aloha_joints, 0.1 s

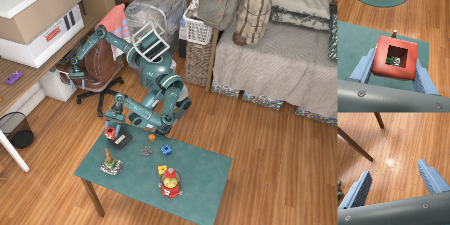R joints -48 124 7 81 2 45 -100, 514 -402 27, 36 56 -74, 84 -54 0, 78. L joints 91 47 -62 99 48 -107 -113, 570 323 261, 60 38 -70, 54 -84 0, 55. Torso joints 225. Base. Camera 875 1293 1553, -39 -53 -76, -81 59 0
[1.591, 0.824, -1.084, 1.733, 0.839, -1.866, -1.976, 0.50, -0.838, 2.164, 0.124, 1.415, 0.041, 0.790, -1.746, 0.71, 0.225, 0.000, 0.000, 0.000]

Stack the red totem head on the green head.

[1.588, 0.820, -1.091, 1.671, 0.824, -1.821, -2.016, 0.40, -0.839, 2.164, 0.124, 1.414, 0.041, 0.790, -1.746, 0.71, 0.225, 0.000, 0.000, 0.000]
